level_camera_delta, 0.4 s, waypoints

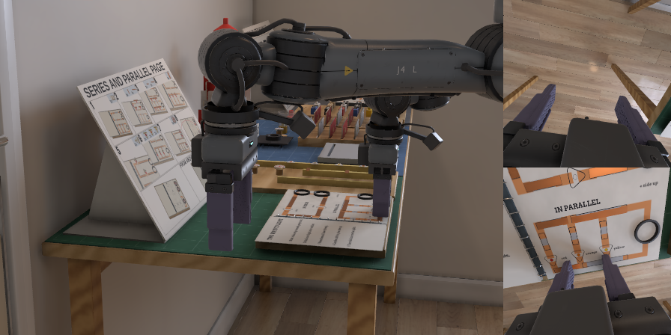R 242 432 1390, 1 100 4, 21 -4 98, 46. L -25 319 936, 0 100 0, 20 0 98, 94. Base. Camera 466, 0 25 97, 100 0 0

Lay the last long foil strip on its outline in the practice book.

R504483516500500500534 L500500500
